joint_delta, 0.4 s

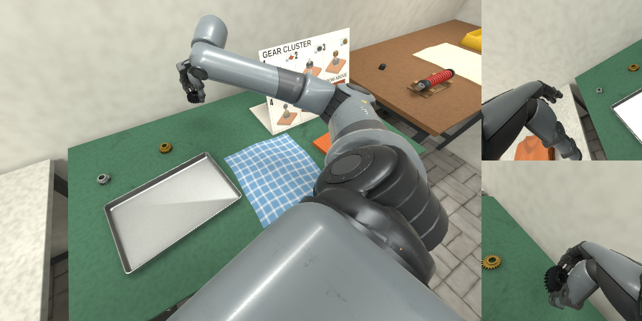R joints 37 65 -29 109 52 -74 40, 636 -296 997, 1 -1 -100, 100 2 1, 52, tips 16 12 123, 27 80 125, 6 80 125, -15 73 121. L joints 105 108 -83 125 -87 69 -137, 460 232 1134, 0 0 -100, -100 0 0, 96, tips 17 13 122, 29 -106 123, 6 -107 125, -18 -107 121. Torso joints 631. Base. Camera 107 -48 1377, 45 -39 -80, -65 -76 0

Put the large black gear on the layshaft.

R265663721602656573408485t503516498i499490499m500494499r500500500 L500501500501500500500500
